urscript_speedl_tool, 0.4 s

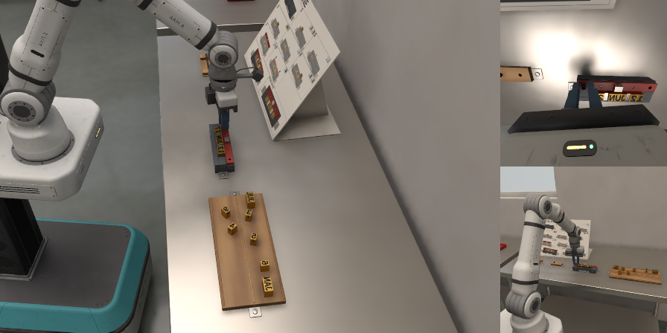R -45 911 1103, 0 100 0, 26 0 -97, 16. Base. Camera 955, 2 70 72, 100 -3 0

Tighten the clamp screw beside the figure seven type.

speedl(in_tool([0.001, 0.000, -0.030, 0.00, 0.00, -0.08]), a=5)
rq_move(219)
set_base([0.000, 0.000, 0.000])
